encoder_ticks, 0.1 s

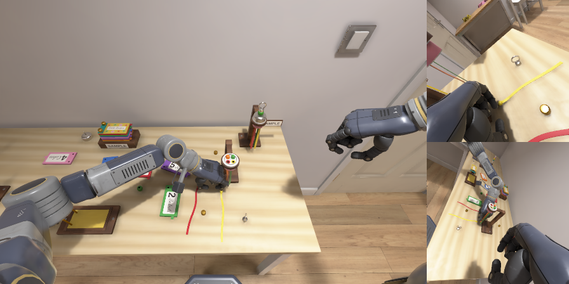R joints 84 82 -64 103 114 -90 -42, 380 -300 295, 0 1 -100, 42 91 1, 6, tips 18 32 106, 18 62 108, 7 43 74, -10 40 66, -21 39 60. L joints 33 57 -93 82 84 -56 -48, 437 4 24, 0 0 -100, 1 100 0, 11, tips 18 -29 106, 17 -65 107, 7 -44 74, -10 -40 66, -21 -39 59. Torso joints 559. Base. Head 0 49. Camera 111 -1 657, 65 0 -76, 0 -100 0
3003,2976,1316,3223,3348,1023,1570,6,18,32,106,18,62,108,7,43,74,-10,40,66,-21,39,60,2424,2696,989,2984,3006,1414,1501,11,18,-29,106,17,-65,107,7,-44,74,-10,-40,66,-21,-39,59,559,0,0,2048,2048,2609

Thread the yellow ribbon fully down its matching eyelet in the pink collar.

3003,2977,1317,3222,3350,1022,1571,6,18,32,106,18,62,108,7,43,74,-10,40,66,-21,39,60,2379,2686,990,2954,2993,1440,1515,11,18,-29,106,17,-65,107,7,-44,74,-10,-40,65,-22,-39,59,558,0,0,2048,2049,2610
